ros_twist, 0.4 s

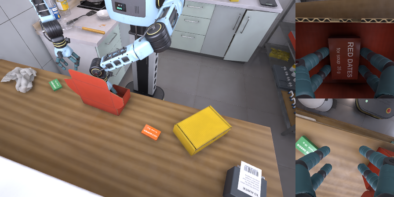R 418 -243 136, 0 0 -100, -34 94 0, 49, tips 18 -33 131, 19 32 131, -19 33 131, -19 -33 131. L 471 -1 25, 0 0 -100, 2 100 0, 52, tips 18 34 131, 19 -35 131, -19 -34 131, -19 34 131. Base. Camera 910 412 730, -58 -21 -79, -36 93 1

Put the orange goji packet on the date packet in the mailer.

right_twist: {linear: {x: 0.000, y: 0.000, z: 0.000}, angular: {x: 0.00, y: 0.00, z: 0.00}}
right_gripper: {position: 0.050}
right_thumb: {thumb_x: 0.000, thumb_y: 0.000, thumb_z: 0.000}
right_index: {index_x: 0.000, index_y: 0.000, index_z: 0.000}
right_middle: {middle_x: 0.000, middle_y: 0.000, middle_z: 0.000}
right_ring: {ring_x: 0.000, ring_y: 0.000, ring_z: 0.000}
left_twist: {linear: {x: -0.021, y: 0.047, z: 0.213}, angular: {x: 0.00, y: -0.02, z: -0.01}}
left_gripper: {position: 0.104}
left_thumb: {thumb_x: 0.000, thumb_y: 0.062, thumb_z: 0.000}
left_index: {index_x: 0.000, index_y: -0.060, index_z: 0.000}
left_middle: {middle_x: 0.000, middle_y: -0.061, middle_z: 0.000}
left_ring: {ring_x: 0.000, ring_y: 0.060, ring_z: 0.000}
cmd_vel: {linear: {x: 0.000, y: 0.000}, angular: {z: 0.000}}
